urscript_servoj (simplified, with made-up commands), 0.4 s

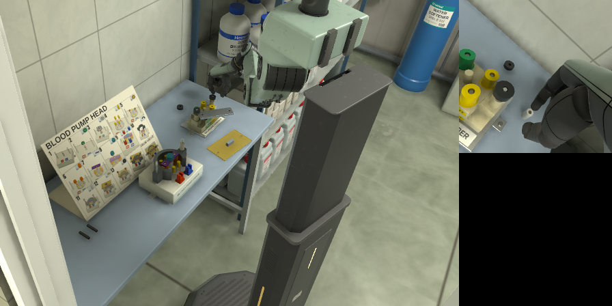R joints 41 40 49 34 -75 -69, 663 -345 92, 0 1 -100, 92 40 0, 13, tips 20 34 148, 21 78 150, 8 53 89, -14 49 80. Torso joints 784. Base. Camera -523 811 1257, 50 -54 -68, -67 -74 10
servoj([0.7118, 0.7026, 0.8573, 0.5999, -1.3050, -1.2103])
rq_move(227)
set_thumb([0.020, 0.034, 0.148])
set_index([0.021, 0.078, 0.150])
set_middle([0.008, 0.053, 0.089])
set_ring([-0.014, 0.049, 0.080])
set_torso([0.784])
set_base([0.000, 0.000, 0.0000])

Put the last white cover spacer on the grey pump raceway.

servoj([0.7089, 0.6973, 0.8410, 0.6025, -1.2776, -1.2249])
set_index([0.020, 0.077, 0.150])
set_middle([0.008, 0.053, 0.088])
set_ring([-0.014, 0.049, 0.079])
set_base([0.000, 0.000, 0.0001])
